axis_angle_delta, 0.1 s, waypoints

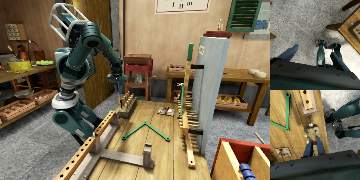R 314 -219 201, 0 0 -100, -88 47 -1, 14. L 298 280 294, 0 0 -100, 0 -100 0, 110. Base. Camera 223 -1120 571, 21 91 -37, 97 -23 -1

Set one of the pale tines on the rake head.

right position: -2.1 -5.2 4.8; rotation: -0.25 0.47 0.85 0.6; gripper: 0.0
left position: 0.0 -0.1 0.0; rotation: 0.14 -0.99 -0.02 0.2
base: 0.0 0.0 0.0
